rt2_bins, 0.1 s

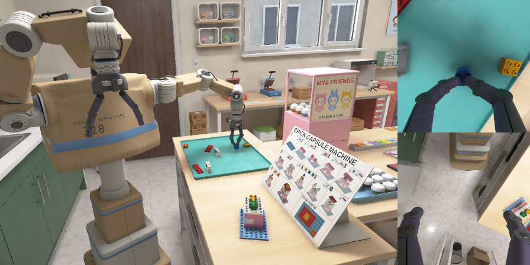R 342 -56 419, 0 0 -100, 0 100 0, 126, tips 0 -74 146, 0 74 147. L 11 739 59, -1 1 -100, 0 100 1, 6, tips 0 10 146, 0 -13 147. Base. Camera 1036 -278 629, -76 56 -33, 60 80 -4

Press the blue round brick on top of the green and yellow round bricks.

0 128 128 128 128 128 128 0 128 128 128 128 128 128 137 118 127 128 127 131 255 128 128 128 128 128 128 128 128 128
